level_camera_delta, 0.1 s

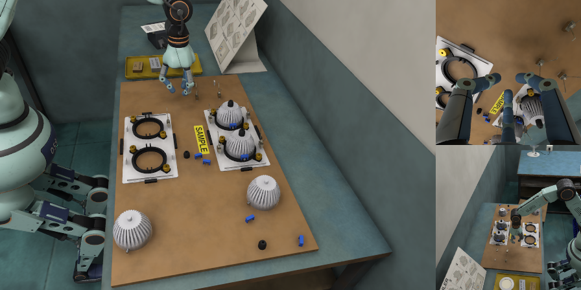R -96 537 823, -1 100 0, 98 1 19, 30, tips 0 -23 146, 20 12 147, -20 11 146. Base. Camera 637, 3 69 73, 100 -4 0

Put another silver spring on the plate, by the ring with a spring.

R517504563500499500501t500500500i501500500m500500500 B500500500
